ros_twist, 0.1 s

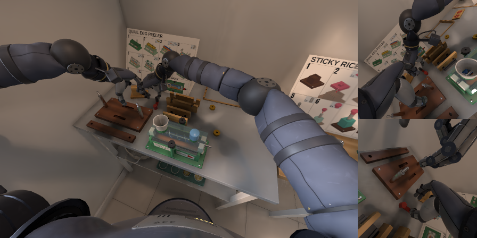R 599 187 92, 17 -1 -99, 1 100 -1, 34, tips 15 22 125, 23 72 125, 6 72 125, -10 40 66, -21 39 60. L 483 227 192, 0 0 -100, -91 41 0, 66, tips 15 -6 124, 23 -87 125, 7 -88 125, -10 -41 66, -22 -39 60. Base. Head 6 52. Camera 125 8 542, 61 7 -79, 11 -99 0

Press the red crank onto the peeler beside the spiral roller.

right_twist: {linear: {x: 0.000, y: 0.000, z: 0.000}, angular: {x: 0.00, y: 0.00, z: 0.00}}
right_gripper: {position: 0.034}
right_thumb: {thumb_x: 0.000, thumb_y: 0.000, thumb_z: 0.000}
right_index: {index_x: 0.000, index_y: 0.000, index_z: 0.000}
right_middle: {middle_x: 0.000, middle_y: 0.000, middle_z: 0.000}
right_ring: {ring_x: 0.000, ring_y: 0.000, ring_z: 0.000}
right_little: {little_x: 0.000, little_y: 0.000, little_z: 0.000}
left_twist: {linear: {x: 0.000, y: 0.000, z: 0.000}, angular: {x: 0.00, y: 0.00, z: 0.00}}
left_gripper: {position: 0.067}
left_thumb: {thumb_x: 0.000, thumb_y: 0.000, thumb_z: 0.000}
left_index: {index_x: 0.000, index_y: 0.000, index_z: 0.000}
left_middle: {middle_x: 0.000, middle_y: 0.000, middle_z: 0.000}
left_ring: {ring_x: 0.000, ring_y: 0.000, ring_z: 0.000}
left_little: {little_x: 0.000, little_y: 0.000, little_z: 0.000}
cmd_vel: {linear: {x: 0.000, y: 0.000}, angular: {z: 0.00}}
head: {pan: 0.00, tilt: 0.00}
